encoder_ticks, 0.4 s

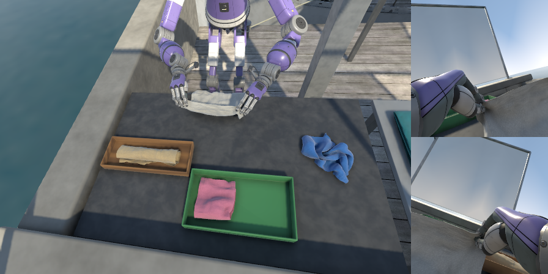R joints 65 26 -39 89 -11 -29 65, 711 -102 926, 69 29 -66, 70 -5 71, 0, tips 14 47 121, 21 56 126, 5 55 124, -13 51 121. L joints 77 37 -53 74 54 -3 22, 728 134 925, 58 -52 -63, -71 6 -70, 0, tips 13 -41 124, 22 -48 125, 3 -47 126, -13 -47 122. Torso joints 397. Base. Camera 1306 151 1647, -51 -17 -85, -15 98 -11
2786,2347,1603,3056,1924,1718,2789,0,14,47,121,21,56,126,5,55,124,-13,51,121,2920,2466,1444,2888,2657,2019,2303,0,13,-41,124,22,-48,125,3,-47,126,-13,-47,122,397,0,0,2048

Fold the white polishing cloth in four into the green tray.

2784,2388,1585,3107,1978,1697,2779,0,18,63,114,20,41,119,5,50,122,-13,52,121,2830,2428,1598,2951,2572,1921,2293,0,18,-67,112,19,-33,118,5,-39,121,-13,-47,122,397,0,0,2048
